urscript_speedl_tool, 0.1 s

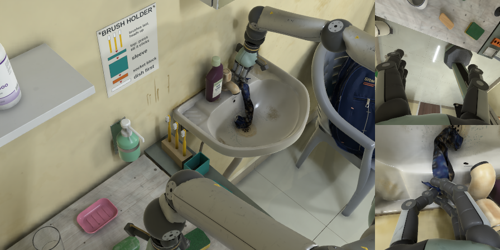R 229 1142 1258, -13 99 0, -70 -9 -71, 0, tips 0 -6 143, 23 -5 144, 0 11 149, -23 -5 144. L -30 921 382, 0 100 0, 53 0 85, 126, tips 0 76 145, 23 -74 147, 0 -74 147, -23 -74 147. Base. Camera 1259, 1 75 66, 100 -1 0

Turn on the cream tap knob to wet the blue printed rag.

speedl(in_tool([0.002, -0.072, -0.009, 0.00, 0.00, 0.00]), a=5) # right
rq_move(255) # right
set_thumb([0.000, 0.000, 0.000]) # right
set_index([0.000, 0.000, 0.000]) # right
set_middle([0.000, 0.000, 0.000]) # right
set_ring([0.000, 0.000, 0.000]) # right
speedl(in_tool([0.000, -0.005, 0.002, 0.00, 0.00, 0.00]), a=5) # left
rq_move(0) # left
set_thumb([0.000, 0.000, 0.000]) # left
set_index([0.000, 0.000, 0.000]) # left
set_middle([0.000, 0.000, 0.000]) # left
set_ring([0.000, 0.000, 0.000]) # left
set_base([0.000, 0.000, 0.00])
